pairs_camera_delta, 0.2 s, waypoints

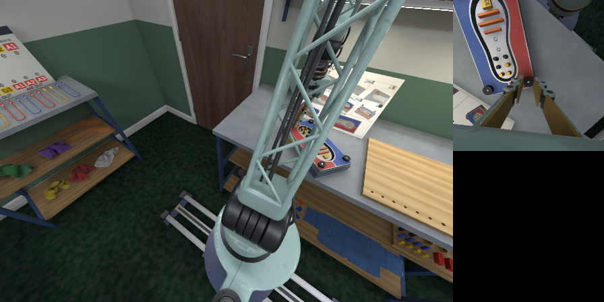R 337 -150 776, 0 63 78, -100 -7 6, 27. Base. Camera 595, 0 -63 -77

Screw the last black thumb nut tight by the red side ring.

position x=+0 y=+1 z=+1 rotation rx=+0.0 ry=+4.7 rz=+5.8 grip=-27 | base forward=+0 left=+0 turn_left=+0.0
